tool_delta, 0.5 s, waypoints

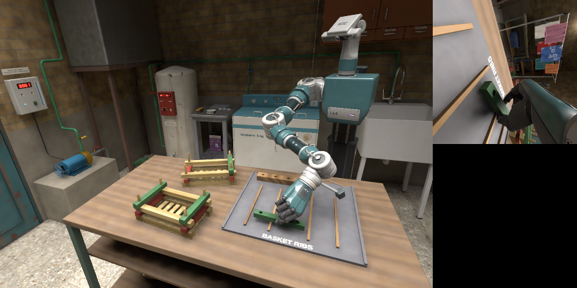R 176 526 619, -59 77 24, -39 -1 -92, 9, tips 15 29 124, 16 61 126, 7 44 65, -9 40 59, -20 38 54. Base. Camera 1427, -2 38 93, 100 6 0

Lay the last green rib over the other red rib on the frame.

R417471511512501514491t501511497i502490497m500500500r500500500l500501500
